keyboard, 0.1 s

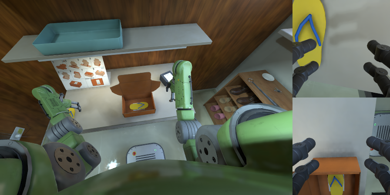R 184 605 384, 0 100 0, 15 0 -99, 70, tips 18 -43 146, 18 43 146, -18 44 147, -18 -43 146. L -572 712 305, 2 100 0, 92 -1 39, 70, tips 19 44 146, 18 -43 146, -18 -43 146, -18 43 147. Base. Camera 788, 0 86 51, 100 0 0

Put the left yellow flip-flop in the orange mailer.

L> a23 f8 s3 e2
